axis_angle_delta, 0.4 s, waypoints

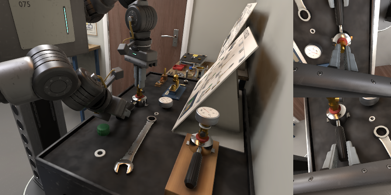R 499 -10 18, -8 74 -67, 99 10 0, 22. L 490 90 81, 0 0 -100, -98 21 0, 10. Camera 845 -392 337, -49 74 -46, 82 57 4

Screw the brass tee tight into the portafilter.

right position: 0.0 0.0 0.0; rotation: 0.07 0.05 1.00 0.7; gripper: 1.0
left position: 0.0 0.0 0.0; rotation: 0.00 0.00 -1.00 55.4; gripper: 0.0
